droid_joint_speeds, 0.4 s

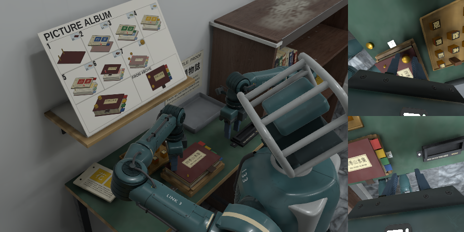R joints 111 73 -89 135 -71 100 -106, 297 -265 119, 0 0 -100, -17 -98 0, 46. L joints 103 7 -95 90 103 -87 -56, 413 -48 76, 0 0 -100, 67 -74 0, 32. Torso joints 255. Base. Camera -75 708 970, 43 -67 -61, -84 -54 0

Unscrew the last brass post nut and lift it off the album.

[0.00, 0.00, 0.00, 0.00, 0.00, 0.00, 0.00, 0.58, -0.10, 0.01, 0.12, 0.00, -0.11, -0.10, -2.02, 0.70, 0.000, 0.000, 0.000, 0.000]
